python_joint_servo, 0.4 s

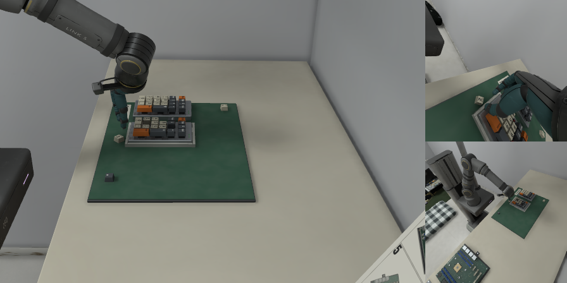R joints -37 16 -27 108 47 72 -121, 383 178 61, 1 0 -100, -34 94 -1, 13, tips 13 22 104, 13 58 105, 6 36 62. Torso joints 425. Base. Camera 520 -911 607, 5 87 -48, 100 -4 3
arm.servo_j([-0.644, 0.285, -0.475, 1.890, 0.813, 1.250, -2.113])
arm.gripper.move(0.013)
arm.move_thumb(0.013, 0.022, 0.104)
arm.move_index(0.013, 0.058, 0.105)
arm.move_middle(0.006, 0.036, 0.062)
torso.move(0.425)
base.move(0.000, 0.000, 0.000)

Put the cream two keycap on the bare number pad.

arm.servo_j([-0.607, 0.423, -0.423, 1.737, 0.703, 1.470, -2.394])
arm.move_middle(0.005, 0.036, 0.062)
